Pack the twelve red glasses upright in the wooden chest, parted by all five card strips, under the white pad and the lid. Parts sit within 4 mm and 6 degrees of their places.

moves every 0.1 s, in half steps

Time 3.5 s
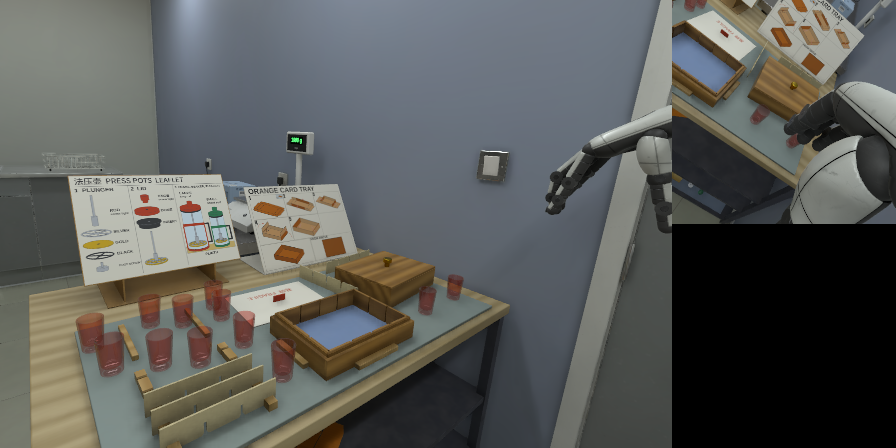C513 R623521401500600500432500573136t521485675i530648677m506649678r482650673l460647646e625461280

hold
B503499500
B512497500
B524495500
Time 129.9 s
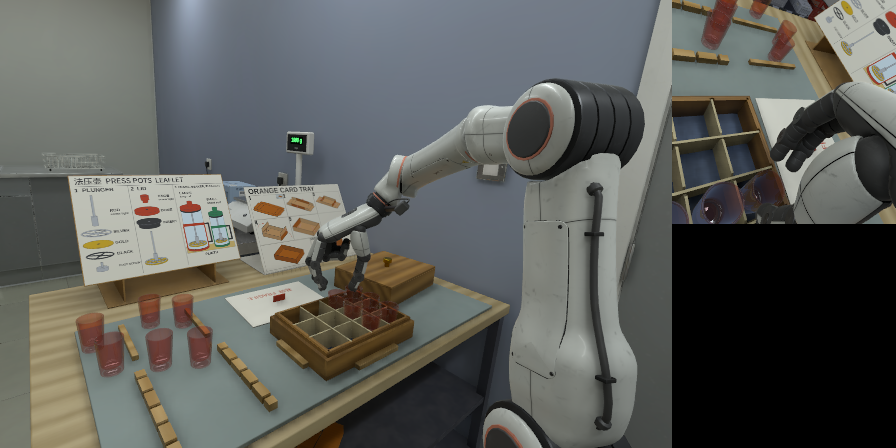C513 R506576440500600500400500507049t521531677i534602678m509601678r486557593l470556583e563493345

R476422491
R456430484r500500501
R433450476l501500501
R417470470
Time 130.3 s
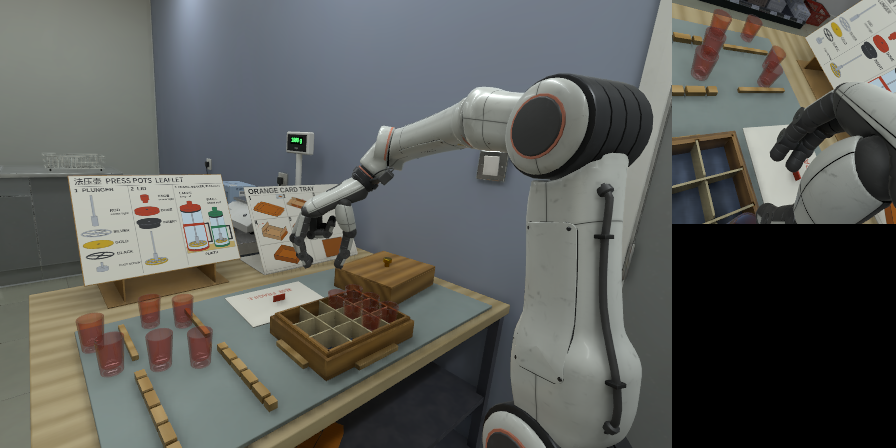C513 R495563436500600499400500506049t521531677i534602678m509601678r486557594l470556584e562492342

R407486466
R402494464
R402500464
R401500462
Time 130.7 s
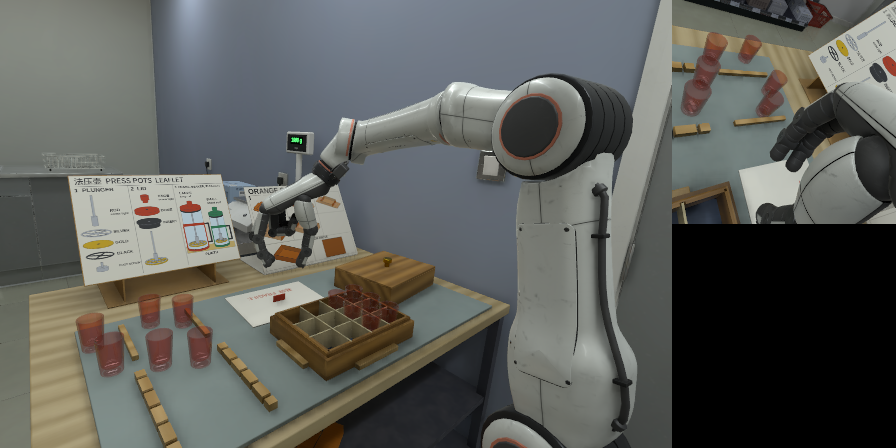C513 R473562428501600499400501506049t521531677i534602678m509601678r486557594l470556585e559492343

R401500462
R401500462
R402500464
R403500466
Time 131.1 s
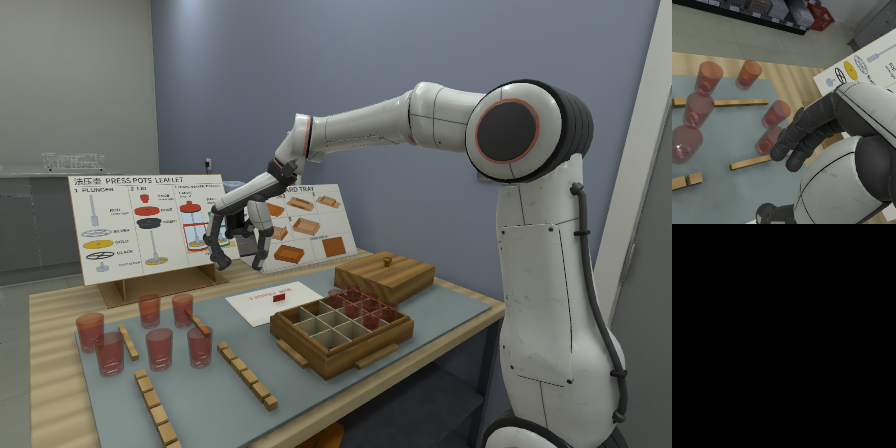C513 R451562420501600499400501506049t521531677i534602678m509601678r486557594l470556585e553494345

R402500464502500504500
R402500464
R402500464
R402500464
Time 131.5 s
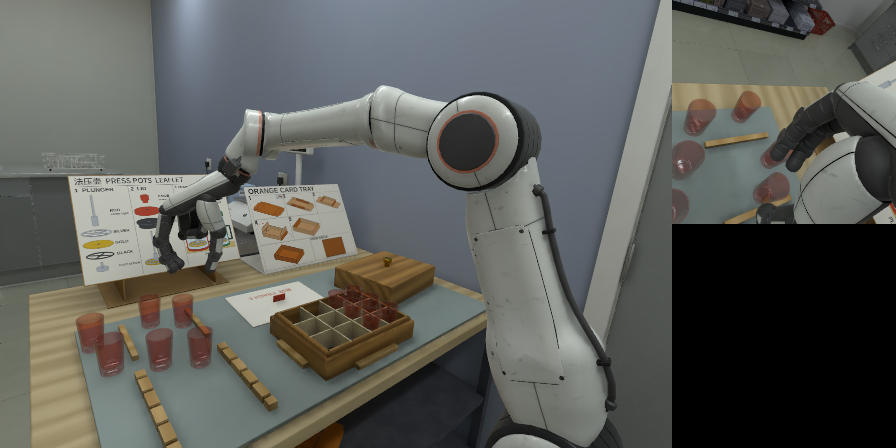C513 R429562412501600499400501506049t521531677i534602678m509601678r486557594l470556585e543497349

R402500464
R402500464
R402500464
R403504466
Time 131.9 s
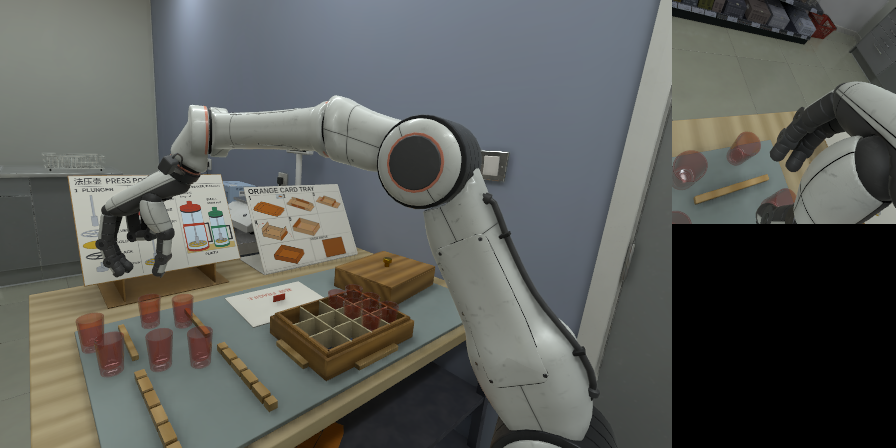C513 R407562404501600499400501506049t521531677i534602678m509601678r486557594l470556585e530503353

R405518467
R415536469
R436558478
R460572487
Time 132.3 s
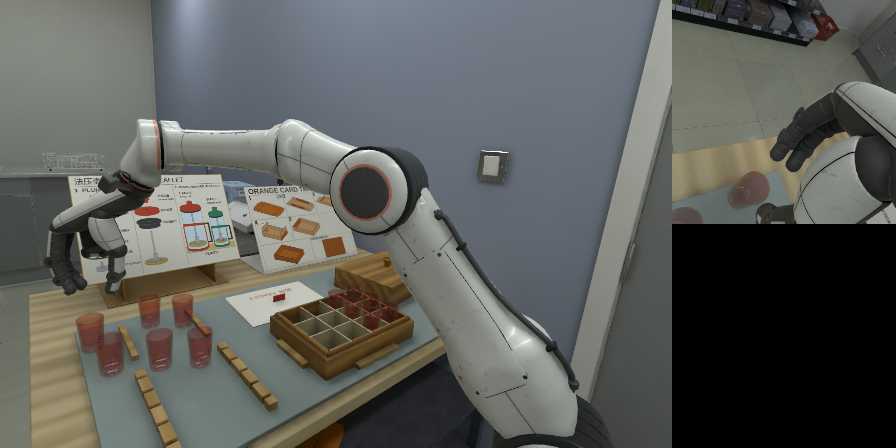C513 R390571398501600500400501506049t521531677i534602678m509601678r486557594l470556585e516512355

R485564496
R497542499
R503520503
hold
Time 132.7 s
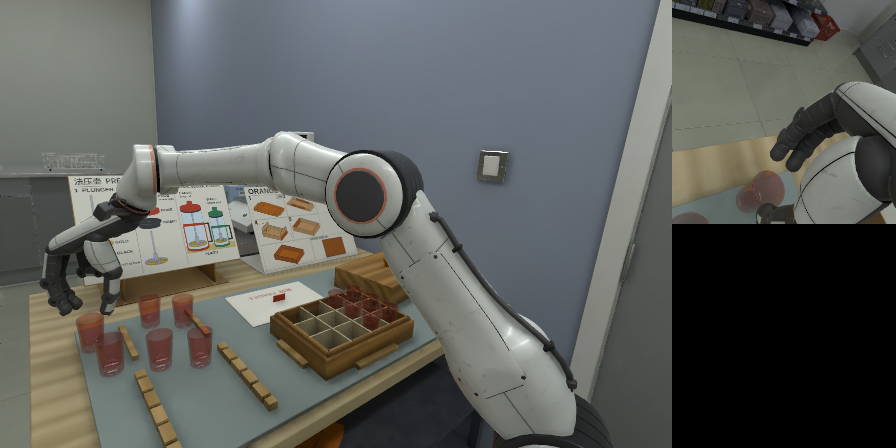C513 R389579398500600499400500506049t521531677i534602678m509601678r486557594l470556585e515513355

hold
hold
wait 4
R503506501
R503514501
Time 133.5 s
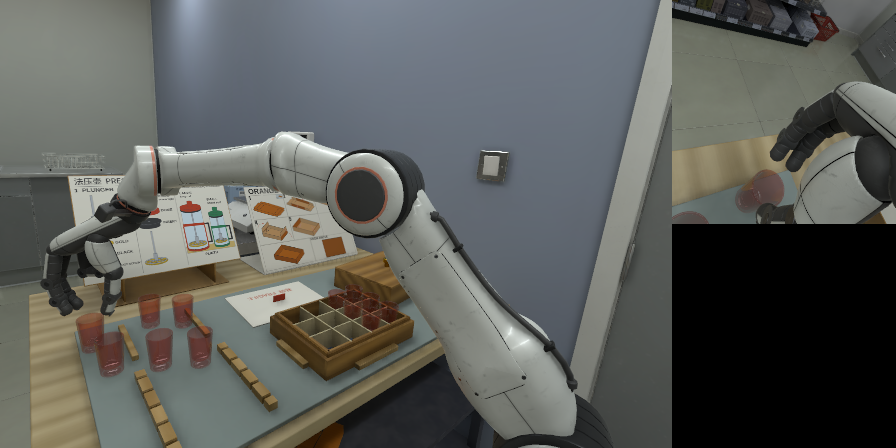C513 R389580398500600500400500506049t521531677i534602678m509601678r486557594l470556585e515513355

R503522501
R504526498t500503500i500496500m500497500
R504524500502500499500t500505500i500494500m500495500
R503518501t500505500i500494500m500495500
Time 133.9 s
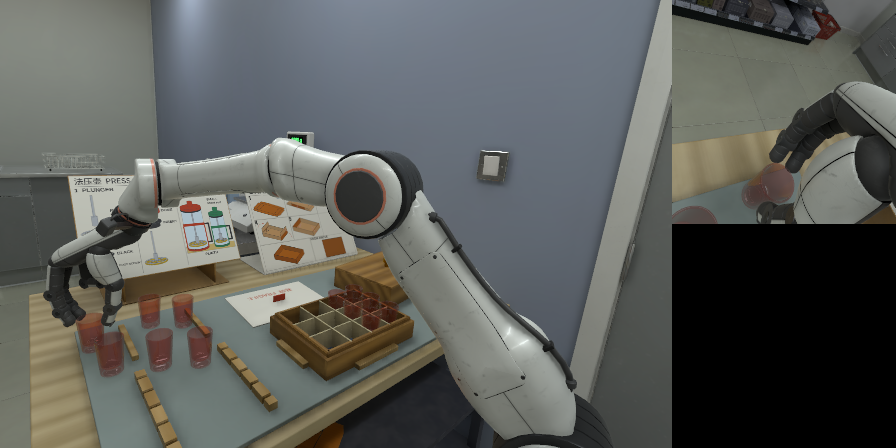C513 R389586398500600500400500506043t521534677i534598678m509599678r486557594l470556585e515513355

R502508499t500505500i500493500m500495500
R504502498t500499500i500498500m500495500
Rt500501500i500498500m500499500
Rt501507499i499496499m500499499r500500499l500500499
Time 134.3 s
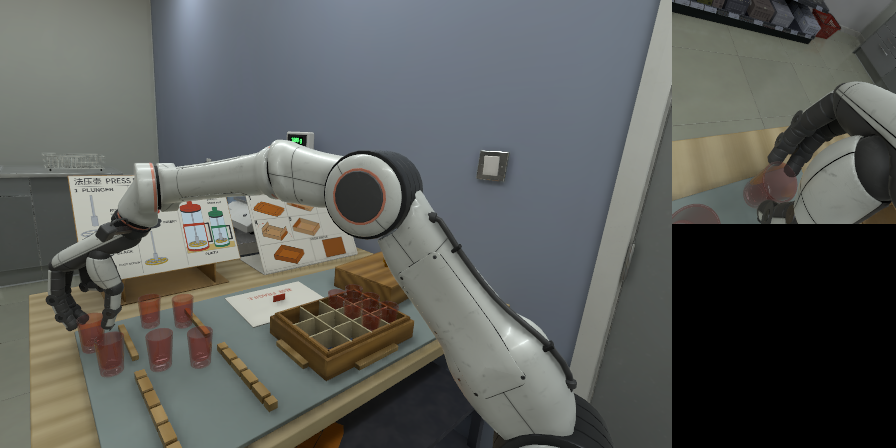C513 R389587398500600500400500506038t521535677i534594679m509594678r486557594l470556585e515513355

R503496501t501512497i499495498m500497498r500500496l500500496
R503484501l501500496
R504464500t501510498i499493499m500495499r500500496l501501496
R512440502i499492499r500500496l501501496
